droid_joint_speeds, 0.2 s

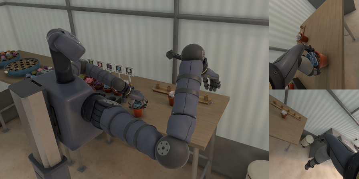R joints 62 100 -18 113 101 -93 20, 364 -450 389, 0 0 -100, 100 0 0, 96, tips 15 -12 123, 21 106 124, 4 106 125, -13 107 122, -28 104 102. L joints 78 28 -95 118 37 -76 53, 485 23 62, 17 22 -96, -78 62 1, 62, tips 15 -8 124, 24 -84 125, 6 -86 125, -10 -40 62, -21 -40 55. Torso joints 647. Base. Camera -381 -840 875, 61 62 -49, 69 -72 -6

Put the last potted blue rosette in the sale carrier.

[0.00, 0.00, 0.00, 0.00, 0.00, 0.00, 0.00, 0.00, 0.000, 0.000, 0.000, 0.000, 0.000, 0.000, 0.000, 0.000, 0.000, 0.000, 0.000, 0.000, 0.000, 0.000, 0.000, 0.01, 0.00, 0.01, 0.01, 0.02, -0.01, -0.01, 0.51, 0.000, 0.000, 0.000, 0.000, 0.000, 0.000, 0.000, 0.000, 0.000, 0.000, 0.000, -0.009, -0.002, 0.002, -0.007, 0.000, 0.000, 0.000, 0.00]
